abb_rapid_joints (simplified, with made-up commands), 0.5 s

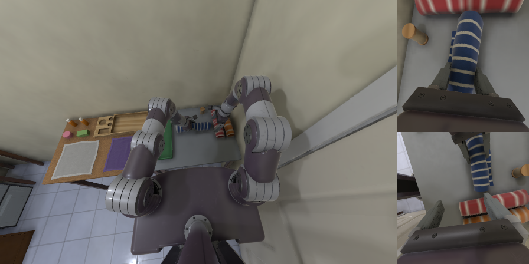R joints 5 39 39 73 33 35 57, 480 -154 164, -1 31 -95, 100 0 -1, 94. L joints -13 90 -12 83 97 25 7, 548 -16 44, 24 -48 -84, -96 -1 -27, 54. Torso joints 836. Base. Camera 10 -6 914, 49 -4 -87, -8 -100 0
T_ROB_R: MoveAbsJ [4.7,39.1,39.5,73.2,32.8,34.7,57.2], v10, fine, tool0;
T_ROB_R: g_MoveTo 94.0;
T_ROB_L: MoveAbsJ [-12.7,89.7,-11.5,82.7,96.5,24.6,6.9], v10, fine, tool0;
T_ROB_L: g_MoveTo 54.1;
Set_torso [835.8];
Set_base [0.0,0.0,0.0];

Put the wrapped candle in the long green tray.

T_ROB_R: MoveAbsJ [4.7,39.0,39.6,73.3,32.9,34.6,57.1], v10, fine, tool0;
T_ROB_L: MoveAbsJ [-10.1,91.7,-15.1,69.4,46.5,41.7,66.3], v150, fine, tool0;
T_ROB_L: g_MoveTo 44.1;
Set_base [0.1,0.0,0.0];
